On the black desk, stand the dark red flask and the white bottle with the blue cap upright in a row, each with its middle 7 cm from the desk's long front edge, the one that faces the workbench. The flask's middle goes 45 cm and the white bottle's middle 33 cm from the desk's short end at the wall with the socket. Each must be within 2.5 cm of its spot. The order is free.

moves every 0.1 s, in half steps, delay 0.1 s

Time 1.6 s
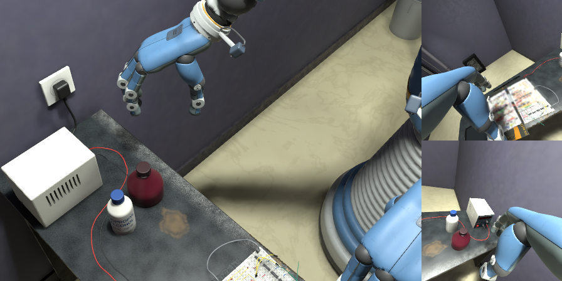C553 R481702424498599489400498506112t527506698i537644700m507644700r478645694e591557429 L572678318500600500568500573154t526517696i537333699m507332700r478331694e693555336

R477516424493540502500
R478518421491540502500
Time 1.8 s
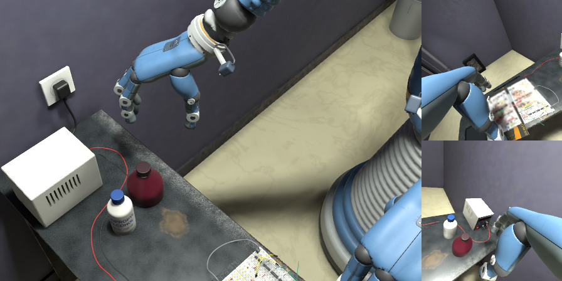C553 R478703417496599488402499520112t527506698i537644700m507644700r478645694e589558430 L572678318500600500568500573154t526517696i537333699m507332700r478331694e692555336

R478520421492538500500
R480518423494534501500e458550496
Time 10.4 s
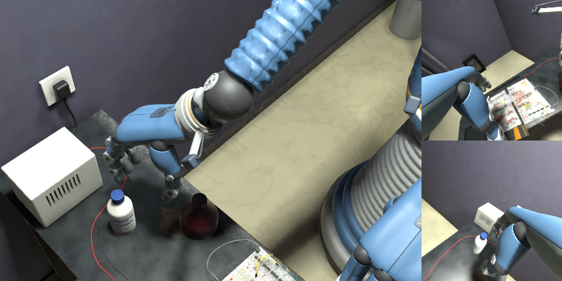C553 R470703376494599486412501547084t527519698i537629700m507629700r478630694e578573428 L572678318500600500568500573154t526517696i537333699m507332700r478331694e693555336

R441496504t500504500i500497500m500499500
R458496504t500499500i501500500
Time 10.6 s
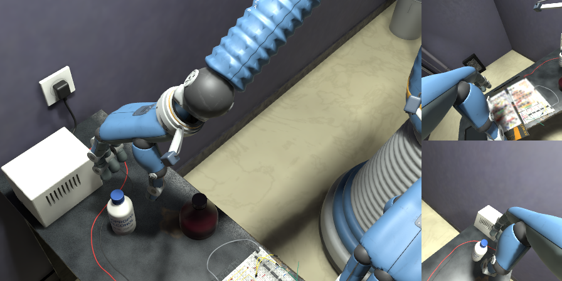C553 R464703376493599485412501547085t527519698i537629700m507630700r478630694e574577430 L572678318500600500568500573154t526517696i537333699m507332700r478331694e693555336

R477498503t500505500i500497500m500498500
Rt500501500i500501500m500499500
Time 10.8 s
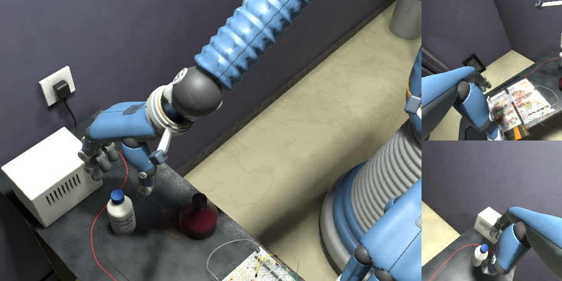C553 R461703377493599485412501547082t527520698i537628700m507629700r478630694e572579431 L572678318500600500568500573154t526517696i537333699m507332700r478331694e693555336

hold
Ri500501500
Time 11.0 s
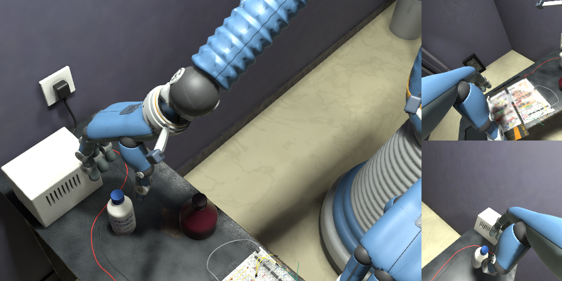C553 R460703377492599485412501547081t527522698i537628700m507628700r478629694e572579431 L572678318500600500568500573154t526517696i537333699m507332700r478331694e693555336

R504494501
hold
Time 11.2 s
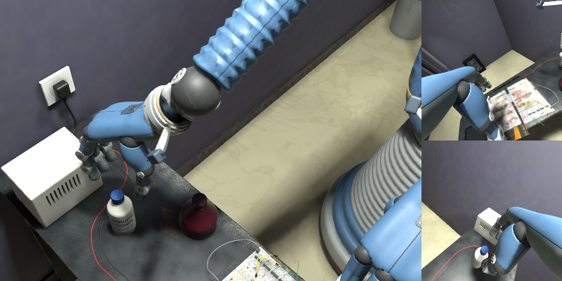C553 R460703377492598485412500547081t527522698i537628700m507628700r478629694e573579431 L572678318500600500568500573154t526517696i537333699m507332700r478331694e693555336

R504496501t500501500i500498500m500498500r500498500
R503506497t500505500i500495500m500495500r500495500
R500520492m500495500
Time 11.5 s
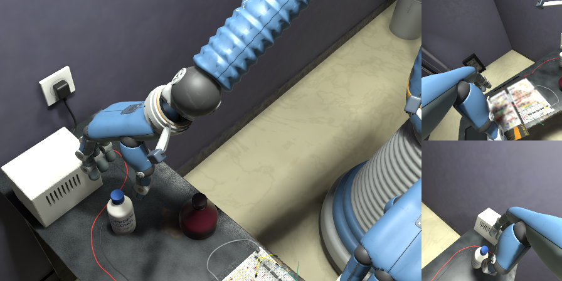C553 R460703377492598485412500547078t527523698i537627700m507626700r478628694e573579430 L572678318500600500568500573154t526517696i537333699m507332700r478331694e693555336

R497542485t500505500i500495500m500495500r500495500
R494562482t500499500i499500500m500499500r500496500
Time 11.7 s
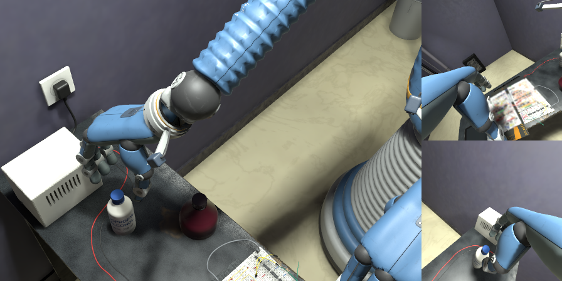C553 R460707375492599485412500547071t527526698i537623700m507623700r478625694e572583429 L572678318500600500568500573154t526517696i537333699m507332700r478331694e693555336

R496572483t500503500i500498500m500499500
R497576487i500498500m500499500e478596488
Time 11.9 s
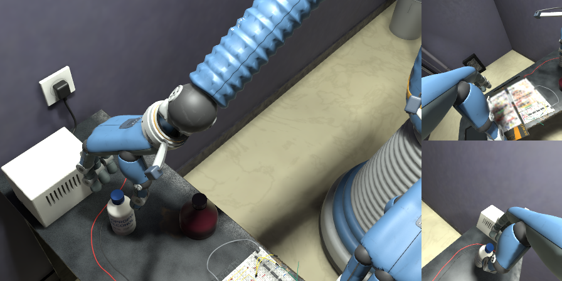C553 R459714373493599485412501547071t527526698i537623700m507622700r478622694e570590428 L572678318500600500568500573154t526517696i537333699m507332700r478331694e693555336

R500568492e482588491
R501558496t499500500i500499500r500499500e483580496
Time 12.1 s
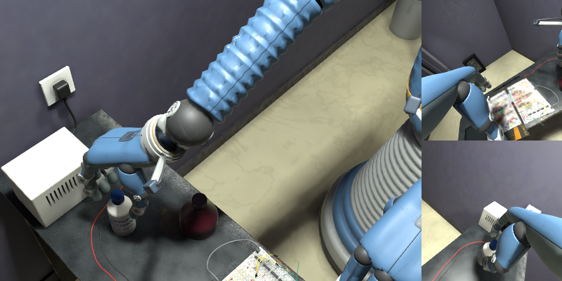C553 R458721372493599485412500547067t527528698i537621700m507621700r478622694e569596427 L572678318500600500568500573154t526517696i537333699m507332700r478331694e693555336

R504542499t499505500i500495500m500495500r500495500
R504530501
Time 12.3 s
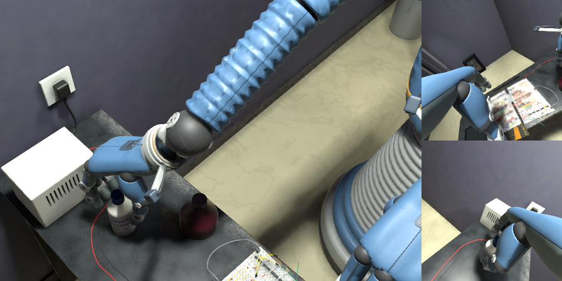C553 R458726372493599485412500547065t526529698i537620700m507620700r478620694e568600427 L572678318500600500568500573154t526517696i537333699m507332700r478331694e693554336

R504516501t500505500i500495500m500495500r500495500
Rt500505500i500495500m500495500r500495500
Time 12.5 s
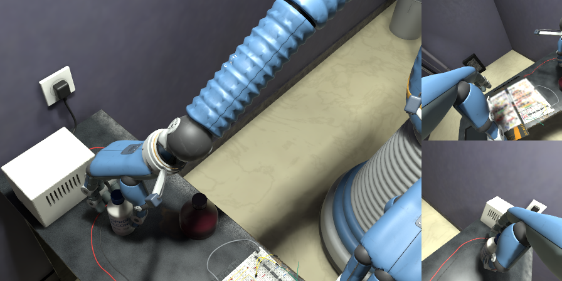C553 R458729372492599485412500547058t526533698i537616700m507616700r478617694e568602426 L572678318500600500568500573154t526517696i537333699m507332700r478331694e693554336

Rt500504500i500495500m500495500r500495500
Rt500500499i500495500m500495500r500495500
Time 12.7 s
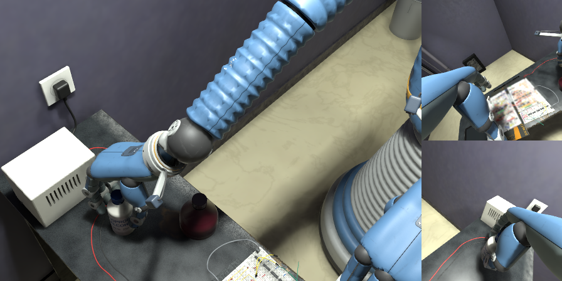C553 R458729372492598485412500547052t526535698i537613700m507613700r478613694e568602426 L572678318500600500568500573154t526517696i537333699m507332700r478331694e693555336

Rt500498500i500495500m500495500r500495500
Rt500498500i500495500m500499500r500495500
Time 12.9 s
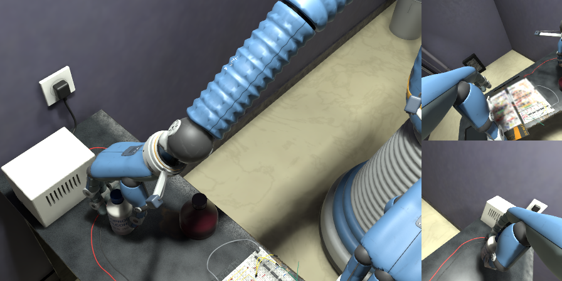C553 R458729372492598485412500547051t526534698i537610700m507611700r478611694e568602426 L572678318500600500568500573154t526517696i537333699m507332700r478331694e693555336

Ri500495500m500501500r499495500
Ri500495500r499495500
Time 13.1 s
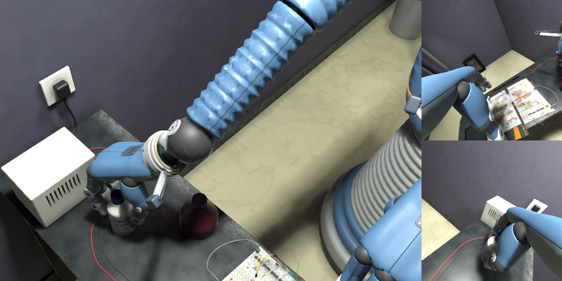C553 R458729372492598485412500547050t526533698i537607700m507611700r478607694e568602426 L572678318500600500568500573154t526517696i537333699m507332700r478331694e693555336

Rt500503500i500499500m500499500
Rt501508499i500498499m500497499r500498500
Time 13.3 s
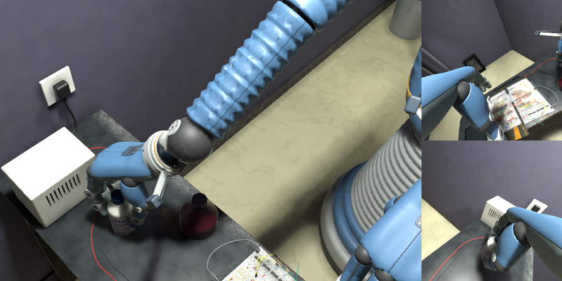C553 R458729372492598485412500547050t526533698i537606700m507612700r478604694e568602426 L572678318500600500568500573154t526517696i537333699m507332700r478331694e693555336

Rt501512498i500496499m500496499
Rt501513498i500494498m500496499
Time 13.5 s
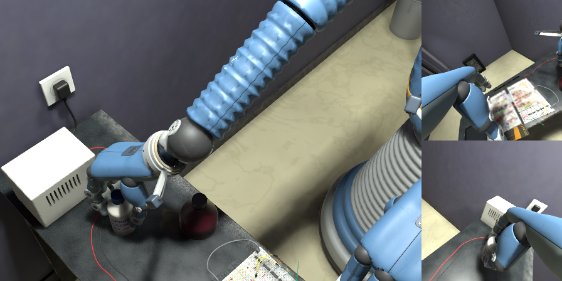C553 R458729372492598485412500547047t527535698i537607700m507610699r478604694e568602426 L572678318500600500568500573154t526517696i537333699m507332700r478331694e693555336

R505482503
R509464506t500512498i500492498m500495499r500498500
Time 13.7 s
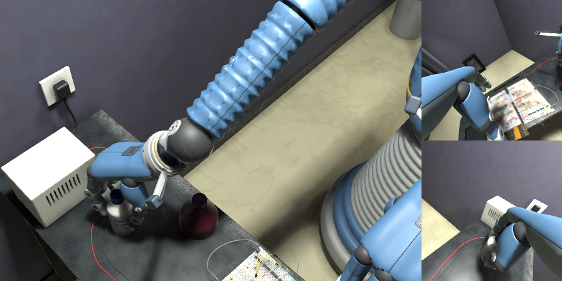C553 R458729372492599485412500547046t527536698i537607699m507610699r478604694e568601426 L572678318500600500568500573154t526517696i537333699m507332700r478331694e693555336

R527450523
R552446548
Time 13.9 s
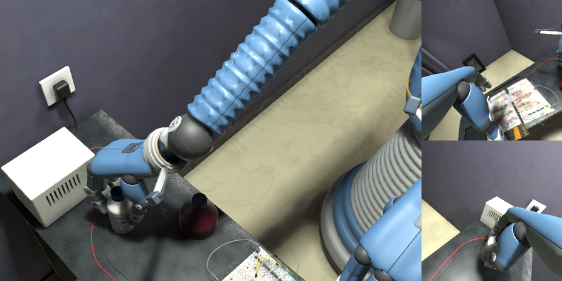C553 R460725373492598484412500547046t526536698i537606699m507610700r478602694e570596426 L572678318500600500568500573154t526517696i537333699m507332700r478331694e693555336

R573460571
R583476582
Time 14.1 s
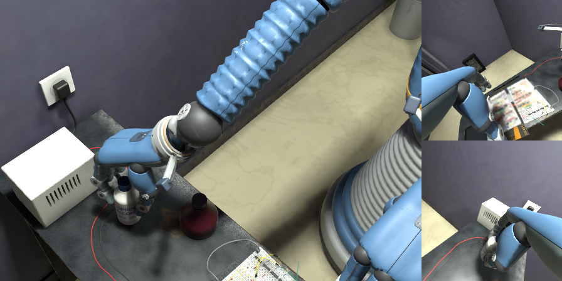C553 R466721380491598483412500547045t526536698i537606699m507609700r478602694e575585425 L572678318501600500568499573154t526517696i537333699m507332700r478331694e693555336

R580496579e543456484
R570508568e533478483
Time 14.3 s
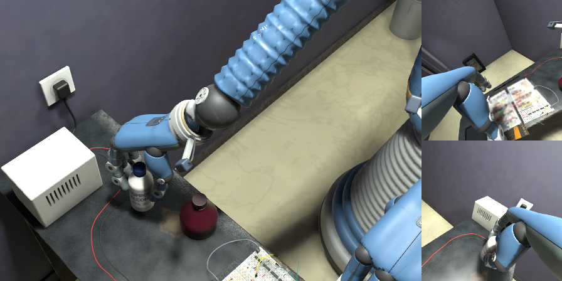C553 R473720387491598483411500547045t526536698i537606699m507609700r478602694e582578422 L572678318500600500568500573154t526517696i537333699m507332700r478331694e693555336

R552518550e518502486 L502498500
R536526531e503520488
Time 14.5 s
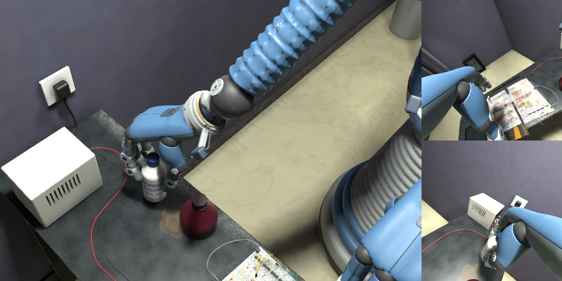C553 R478721393491598483412500547045t526536698i537606699m507609700r478602694e586576420 L572678318500600500568500573154t526517696i537333699m507332700r478331694e692555336

R520524517e489526495
Re483520502
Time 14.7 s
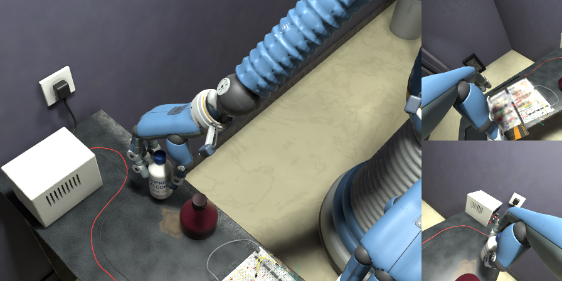C553 R480725395491598484412500547045t526536698i537606699m507609700r478602694e587578419 L572678318500600500568500573154t526517696i537333699m507332700r478331694e692555336

hold
hold
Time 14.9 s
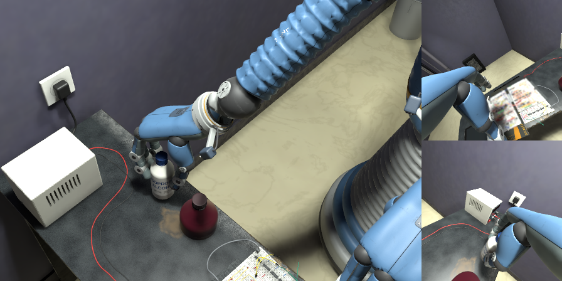C553 R480725395492598484412500547045t526536698i537606699m507609700r478602694e587578419 L572678318500600500568500573154t526517696i537333699m507332700r478331694e692555336

hold
hold
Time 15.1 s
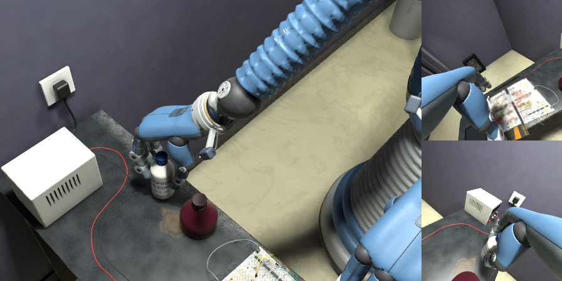C553 R480725395492598485412500547045t526536698i537606699m507609700r478602694e587578419 L572678318500600500568500573154t526517696i537333699m507332700r478331694e692555336

hold
hold
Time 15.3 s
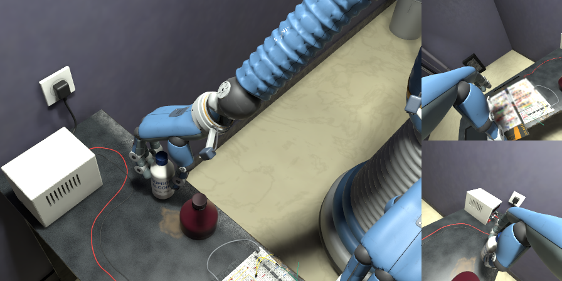C553 R480725395492598485412500547045t526536698i537606699m507609700r478602694e587578419 L572678318500600500568500573154t526517696i537333699m507332700r478331694e693555336

R504496499
hold
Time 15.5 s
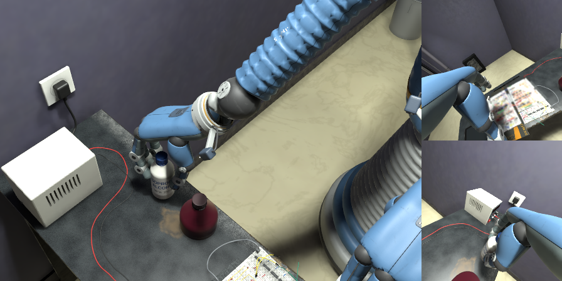C553 R480725395492598485412500547045t526536698i537606699m507609700r478602694e587578419 L572678318500600500568500573154t526517696i537333699m507332700r478331694e693555336

hold
hold
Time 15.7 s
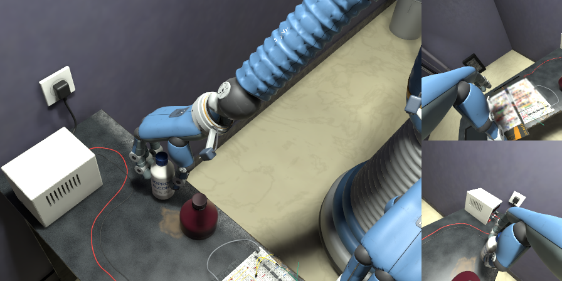C553 R481725395492598485412500547045t526536698i537606699m507609700r478602694e587578419 L572678318500600500568500573154t526517696i537333699m507332700r478331694e693555336

R504504501
R504514501
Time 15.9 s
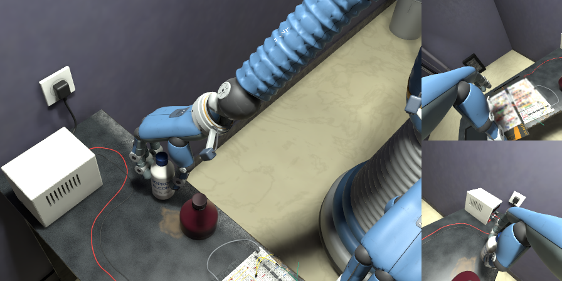C553 R481725395492598485412500547045t526536698i537606699m507609700r478602694e587578419 L572678318500600500568500573154t526517696i537333699m507332700r478331694e693555336

R504518501
R502516500t501509499i500495499m500496499
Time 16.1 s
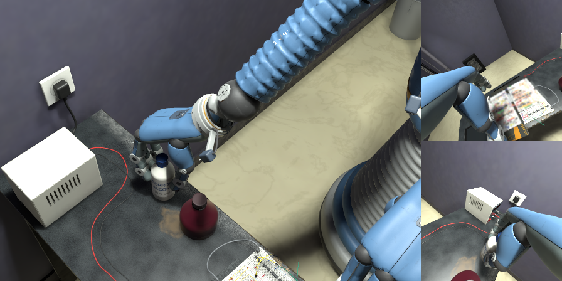C553 R481728395492598485412500547045t526536698i537606699m507609700r478602694e586580418 L572678318500600500568500573154t526517696i537333699m507332700r478331694e693555336

R502508500500500502500t500503500i500498500m500499500
R502502500t500499500i500501500m500501500r500501500
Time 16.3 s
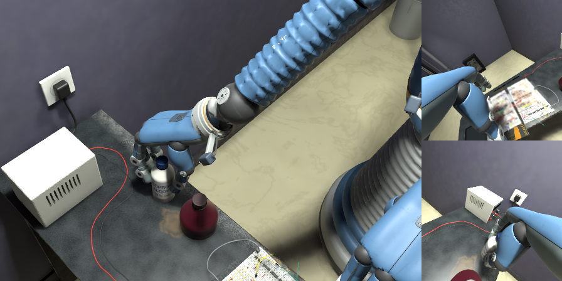C553 R480729395492598484412500547046t526536698i537606700m507609700r478602694e587582417 L572678318500600500568500573154t526517696i537333699m507332700r478331694e693555336

Rt500498500i500502500m500503500r500503500
Rt500497500i500504500m500504500r500504500
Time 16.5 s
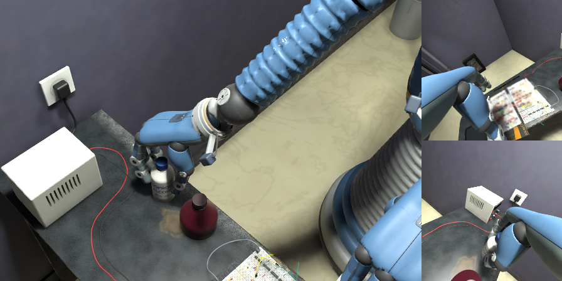C553 R480729395491598484412500547049t526534698i537608700m507611700r478603694e587582417 L572678318500600500568500573154t526517696i537333699m507332700r478331694e693555336

Rt500496500i500504500m500504500r500505500
Rt500490500i500514500m500511500r500519500
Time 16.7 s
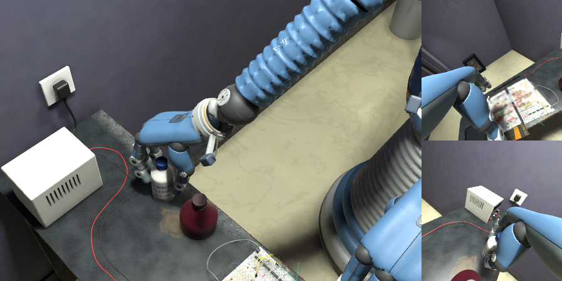C553 R480730395491598484412500547053t526533698i537610700m507613700r478606694e587582417 L572678318500600500568500573154t526517696i537333699m507332700r478331694e692555336

R504496501t500493500i500513500m500510500r500515500
Rr500514500
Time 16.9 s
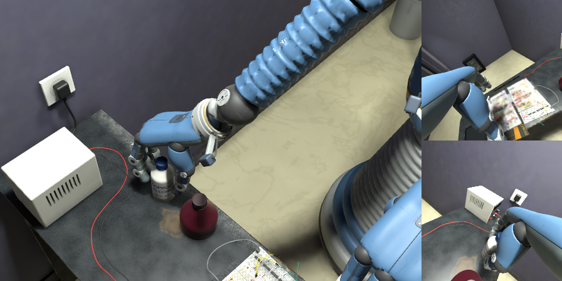C553 R480730395491598484412500547068t526526698i537620700m507621700r478619694e587582417 L572678318500600500568500573154t526517696i537333699m507332700r478331694e692555336

hold
R504496501
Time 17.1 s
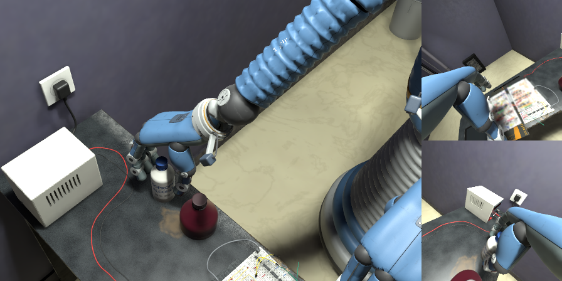C553 R480730395491598484412500547072t526526698i537623700m507623700r478623694e587582417 L572678318500600500568500573154t526517696i537333699m507332700r478331694e692555336

Rt501501500
hold
R504494501
hold
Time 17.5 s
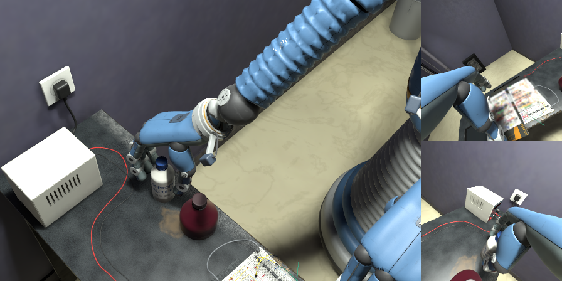C553 R480730395491598484412500547071t527526698i537623700m507623700r478624694e587582417 L572678318500600500568500573154t526517696i537333699m507332700r478331694e692555336

hold
hold
R504480501t500492500i500508500m500508500r500508500
